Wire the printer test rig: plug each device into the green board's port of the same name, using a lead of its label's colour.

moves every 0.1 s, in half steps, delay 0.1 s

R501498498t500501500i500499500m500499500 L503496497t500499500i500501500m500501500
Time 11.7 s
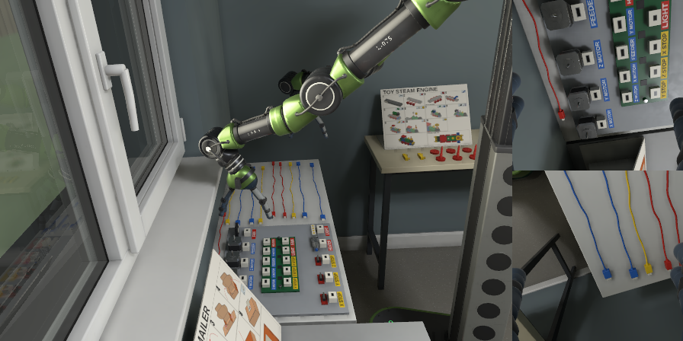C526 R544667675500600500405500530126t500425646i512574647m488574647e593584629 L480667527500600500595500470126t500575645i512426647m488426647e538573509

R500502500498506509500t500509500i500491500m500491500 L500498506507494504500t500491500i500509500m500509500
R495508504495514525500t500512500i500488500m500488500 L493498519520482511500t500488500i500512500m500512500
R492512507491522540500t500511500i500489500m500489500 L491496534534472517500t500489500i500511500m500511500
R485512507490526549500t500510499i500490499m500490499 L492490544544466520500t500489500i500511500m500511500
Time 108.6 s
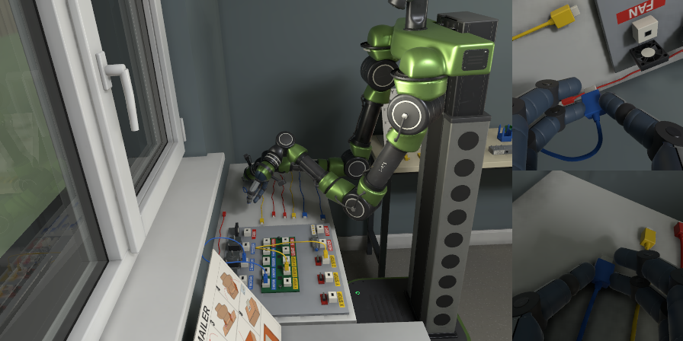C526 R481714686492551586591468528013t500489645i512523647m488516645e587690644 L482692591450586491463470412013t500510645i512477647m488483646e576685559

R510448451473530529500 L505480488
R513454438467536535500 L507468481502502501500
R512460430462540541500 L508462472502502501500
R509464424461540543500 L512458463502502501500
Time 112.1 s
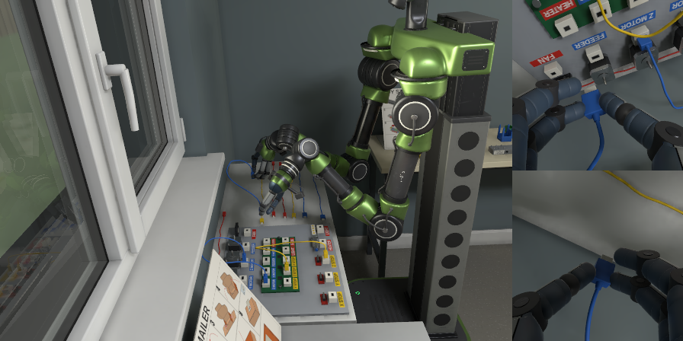C526 R487682624454588514535533412013t500490645i512523647m488516645e582688631 L494679548448586501458476412013t500510645i512477647m488483646e591692538

B499531500
B498539500
B498535500
B499520501
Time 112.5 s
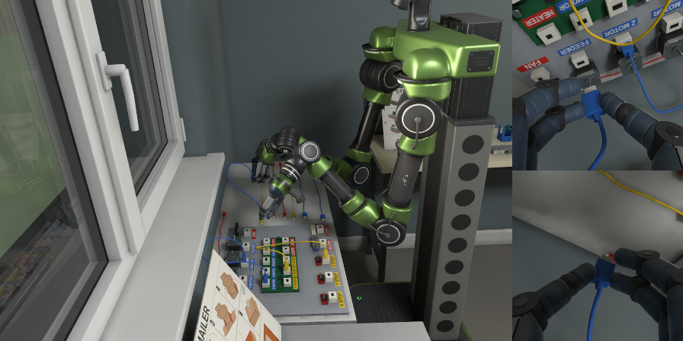C526 R487682609454587514535533412013t500490645i512523647m488516645e583688617 L494680533448586502458477412013t500510645i512477647m488483646e591692525

hold
L501496518
hold
hold
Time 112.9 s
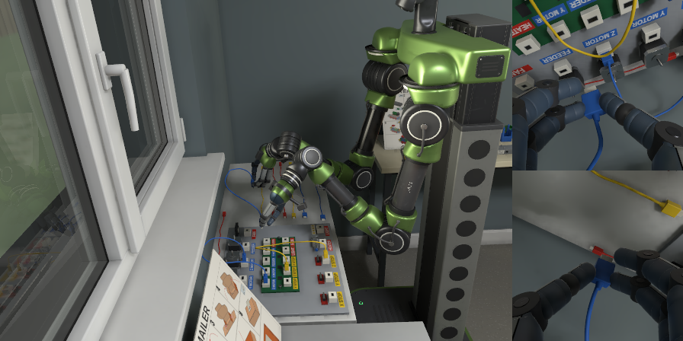C526 R487682610454588514535532412013t500490645i512523647m488516645e583688616 L494679534448586501458476412013t500510645i512477647m488483646e591692524

hold
hold
hold
hold
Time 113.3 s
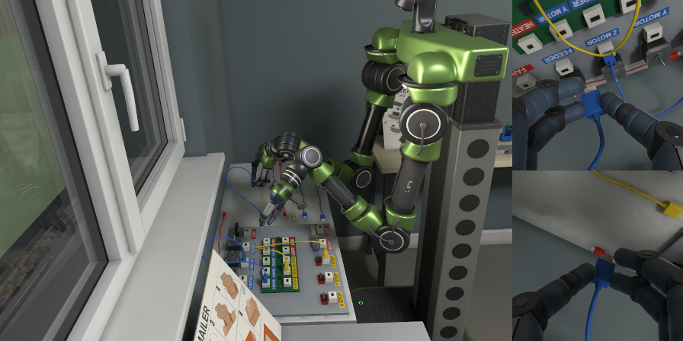C526 R487682608454588514535533412013t500490645i512523647m488516645e582688616 L494679532448586501458476412013t500510645i512477647m488483646e591692523

hold
hold
hold
R501498498 L501502498
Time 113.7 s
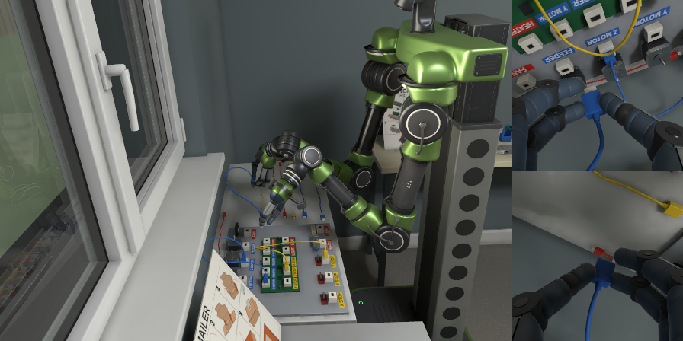C526 R487682608454588514535533412013t500490645i512523647m488516645e582688616 L494679532448586501458476412013t500510645i512477647m488483646e591692523

R502496493499502502500 L503524489
R502492485 L506550477
R503488476497504503500 L507576462500502500500
R503486470495504504500 L510590455
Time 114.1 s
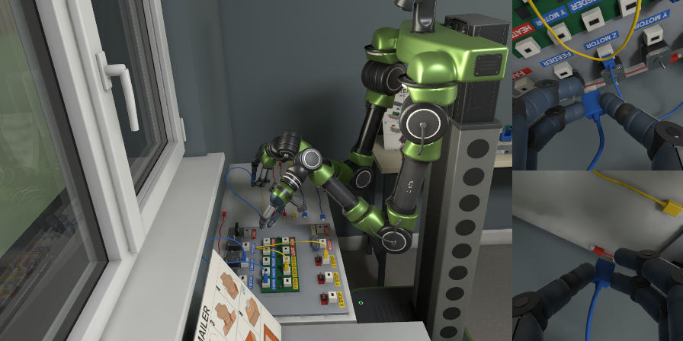C526 R487681606453587514534532412013t500490645i512523647m488516645e582688615 L494686529448586501458476412013t500510645i512477647m488483646e597692521

R503486470495504504500 L508592464
R502486472495504506500 L506582479500502500500
R501488475 L504566493
R502490479497504503500 L504550499
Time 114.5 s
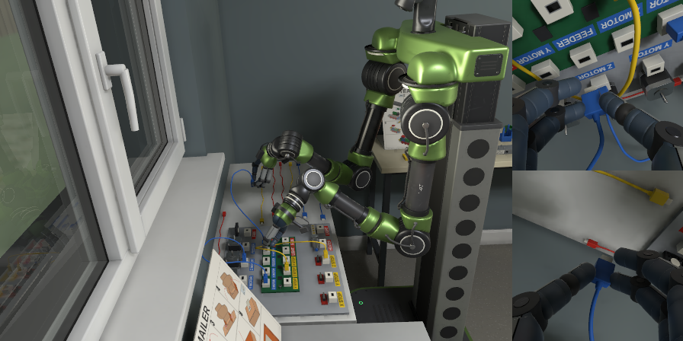C526 R487679602451586513531531410013t500490645i512523647m488516645e580687613 L495700525449586502457476413013t500510645i512477647m488483646e606693518

R502494485 L504532501
hold
hold
hold
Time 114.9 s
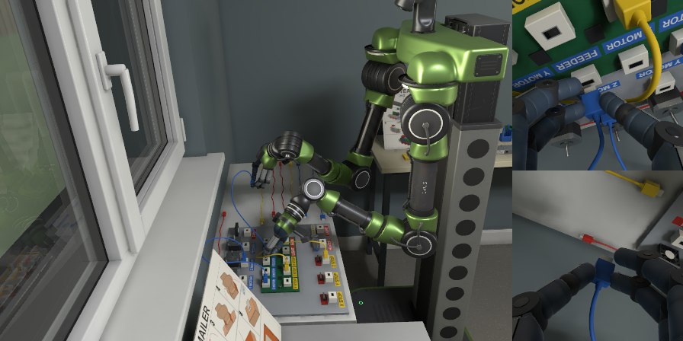C526 R487679600451586513530530410013t500490645i512523647m488516645e580686612 L495704525449586502457476413013t500510645i512477647m488483646e608693517

R502498501
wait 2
L503502503499498502500
L503504503499496502500
L503506503
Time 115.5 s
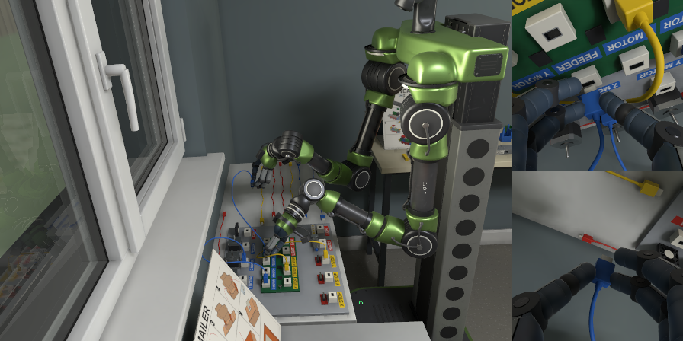C526 R487678600451586513530530410013t500490645i512523647m488516645e580687612 L495705525448585501458476413013t500510645i512477647m488483646e609693517

L501508502
L501510502
L502512499
L502514499
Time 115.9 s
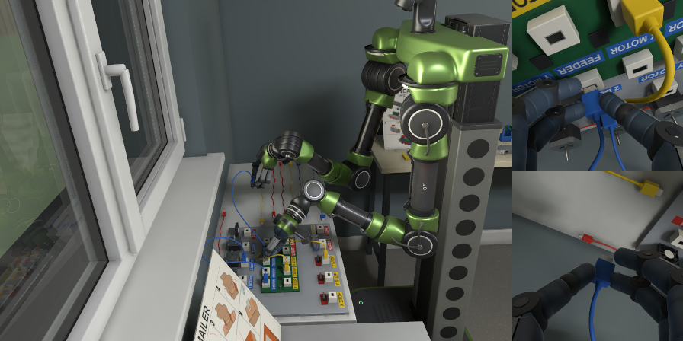C526 R487678600451586512530530410013t500490645i512523647m488516645e580686612 L495706525448585501459475412012t500510645i512477647m488483645e609693517

L502518499
L502522499
L502526499
L502528499
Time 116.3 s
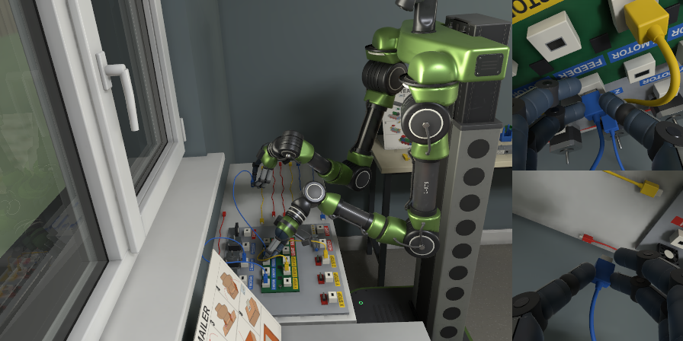C526 R487678600451586512530530409013t500490645i512523647m488516645e580686612 L495707525447585501459475412012t500510644i512477647m488484645e610692517

L499528498
hold
L501516498
L502506499
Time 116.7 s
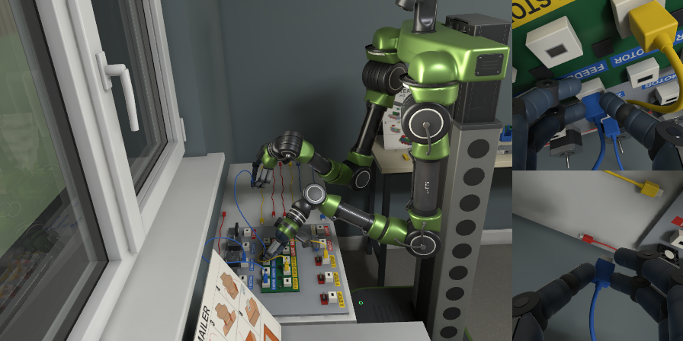C526 R487678600451586512530530409013t500490645i512523647m488516645e580686612 L495708525447585501459475412012t500510644i512478646m488484644e611692516

L502504499
L500504500
hold
L502504499
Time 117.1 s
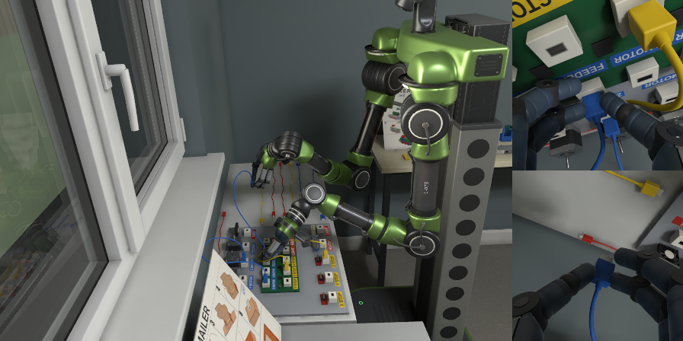C526 R487678600451586512530530409013t500490645i512523647m488516645e580687612 L495708525447585501459475412013t500510644i512478646m488484644e610692517

R502498499
hold
Lt500503499i500503500m500497502
L500502500t500513501m500496503
L502496499t500514501i500503500m500496503
R501498496 L506482500t500512501
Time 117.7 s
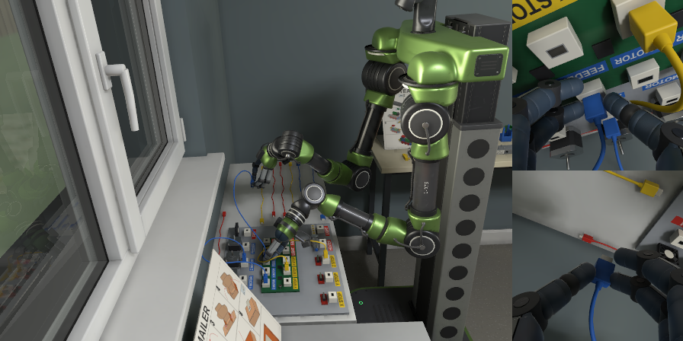C526 R487678600451586512530530410013t500490645i512523647m488516645e580686612 L495708525448585501459475412022t500520645i512480646m488481647e610692517

R498498486 L515468500t500502500m500498501
R492502459 L525446501t500497500m500500499
R481506430498500499500 L535426500m500501499
R471512398495498497500 L548400492498500499500
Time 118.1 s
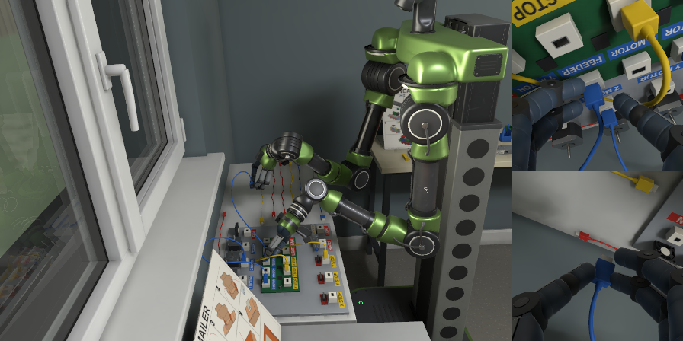C526 R485679594451586512530530409013t500490645i512523647m488516645e578685609 L498701525448585501459475412024t500521645i512481646m488480647e610692516

R463516375495498497500 L550384479495500504500
R464516360 L524392449493498519500
R473512354499498502500 L490414419491498538500
R485514352499496504500 L475446397485500548500
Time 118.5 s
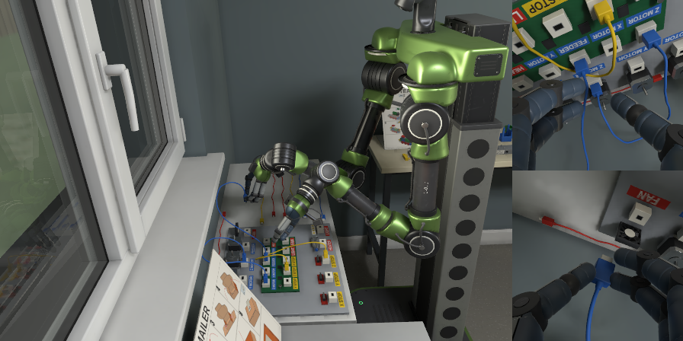C526 R479682570451587511531528409013t500490645i512523647m488516645e571679598 L502683516438578497463467413023t500520645i512481646m488480647e612692516

R495526357502494508500 L482470393479506550500
R501554385 L499490406475508543500
R504580417502496506500 L514504427476510532500
R505590453 L516508456481508520500
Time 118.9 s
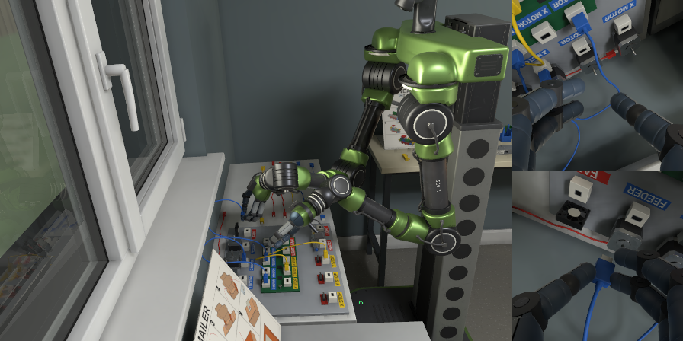C526 R478691551448585511532531410013t500490645i512523647m488516645e570674589 L501681501422562492468449420023t500520645i512481646m488480647e627690517

R504584480 L512506476488506514500
R505568494
R504552501 L503500497
R502532501
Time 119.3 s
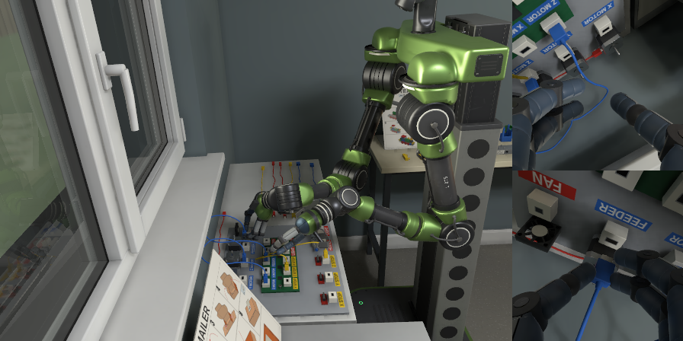C526 R479702549448585511532531411013t500490645i512523647m488516645e572676589 L501681499419558491469445422023t500520645i512481646m488480647e633688519

hold
hold
hold
hold
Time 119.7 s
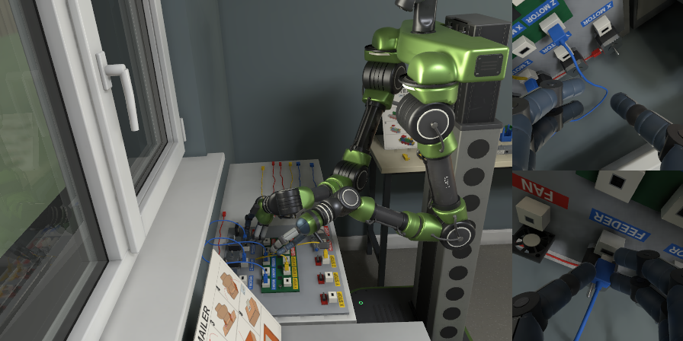C526 R479703549448585510532531410013t500490645i512523647m488516645e572676590 L501681499419558491469445422023t500520645i512481646m488480647e633688519

hold
hold
R503500503501498502500
R503504503
R503506503 L502498501
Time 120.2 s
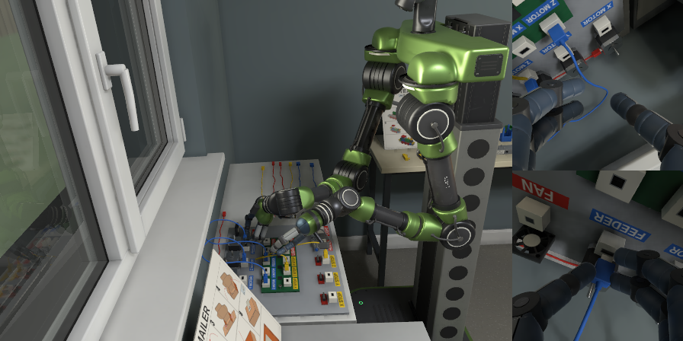C526 R479704549448585510533531411013t500490645i512523647m488516645e572676590 L501681499419558491469445422023t500520645i512481646m488480647e633688519

R501506504
R501508502
R501510502
R502514501
